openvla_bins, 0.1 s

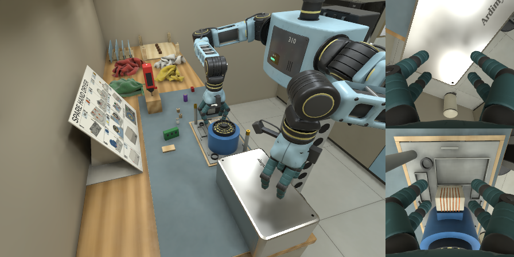R 87 -47 870, 3 79 61, 96 -19 19, 60, tips 19 -38 131, 19 38 131, -19 38 131, -19 -38 131. L 206 117 484, 3 78 62, 70 -46 55, 58, tips 18 37 131, 19 -37 131, -19 -37 131, -19 37 131. Base. Camera 1440, -3 -79 -62

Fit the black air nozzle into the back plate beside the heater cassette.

128 118 130 128 128 128 224 128 125 128 128 131 128 128 131 128 128 125 128 128 128 128 128 128 128 133 128 128 128 128 128 128 128 128 128 128 128 128 128 128 128
